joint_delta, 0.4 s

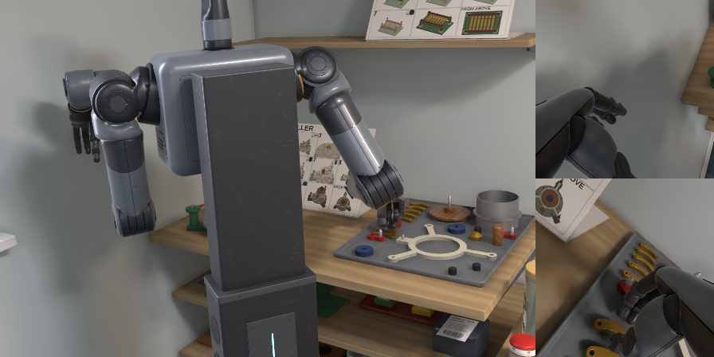R joints -32 18 13 103 -3 -49 51, 303 -550 828, 1 0 -100, 58 -81 1, 21, tips 17 28 124, 25 65 124, 6 66 125, -13 40 67. L joints 8 -2 1 144 -3 -114 -1, 434 259 1146, 0 0 -100, -100 0 0, 96, tips 17 13 122, 29 -106 123, 6 -107 125, -18 -107 121. Torso joints 796. Base. Camera -1263 365 1530, 91 -31 -29, -35 -94 -7

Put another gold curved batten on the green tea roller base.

R508495498479491514503499t500500500i500500500m500500500r500500500 L501500498499498500501500 B500500500
